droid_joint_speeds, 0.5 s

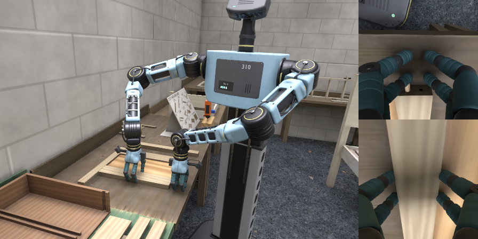R joints 60 64 -101 99 69 -59 -156, 375 -329 805, -7 -3 -100, -95 -32 7, 52, tips 18 -35 130, 19 34 130, -19 34 130, -19 -35 131. L joints 58 -12 -109 67 63 -70 -72, 315 -127 796, 0 1 -100, 95 31 0, 14, tips 18 15 131, 19 -15 131, -19 -16 130, -19 15 131. Torso joints 795. Base. Camera 1052 338 1376, -80 -52 -31, -56 83 4

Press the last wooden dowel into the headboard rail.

[0.00, -0.01, 0.00, 0.00, 0.00, 0.00, 0.01, 0.66, 0.000, 0.000, 0.000, 0.000, 0.000, 0.000, 0.000, 0.000, 0.000, 0.000, 0.000, 0.000, -0.01, -0.04, 0.01, -0.05, 0.01, 0.00, -0.02, 0.87, 0.000, 0.000, 0.000, 0.000, 0.000, 0.000, 0.000, -0.002, 0.001, 0.000, 0.000, 0.000, 0.000, 0.000, 0.000, 0.000]
